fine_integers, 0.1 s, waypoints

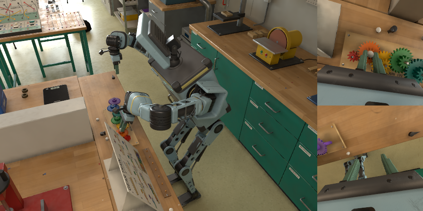R 342 -382 202, 1 0 -100, -15 -99 0, 60. L 472 47 76, 37 -3 -93, -8 -100 0, 17. Base. Camera 777 1168 1131, -34 -71 -62, -90 44 -1
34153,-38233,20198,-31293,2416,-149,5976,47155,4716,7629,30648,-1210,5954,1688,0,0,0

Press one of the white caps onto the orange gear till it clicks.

34190,-38175,20223,-31316,2322,-94,5976,47163,4709,6705,30665,-1070,5762,757,-2,0,-1
